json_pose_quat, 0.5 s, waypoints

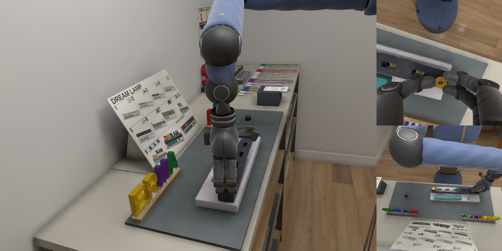R 561 200 935, -1 0 -100, -23 97 0, 13, tips 0 -19 158, 15 17 160, -15 17 160. Base. Camera 373 836 1392, 37 -84 -39, -92 -37 -9
{"arm": {"position": [0.561, 0.200, 0.935], "rotation": [0.005, 0.116, -0.993, -0.001], "gripper": 0.013, "thumb": [0.000, -0.019, 0.158], "index": [0.015, 0.017, 0.160], "middle": [-0.015, 0.017, 0.160]}, "base": [0.000, 0.000, 0.000]}

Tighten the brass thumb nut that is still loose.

{"arm": {"position": [0.560, 0.201, 0.936], "rotation": [0.002, -0.332, -0.943, 0.000], "gripper": 0.000, "thumb": [0.000, -0.013, 0.155], "index": [0.015, 0.011, 0.157], "middle": [-0.015, 0.013, 0.158]}}
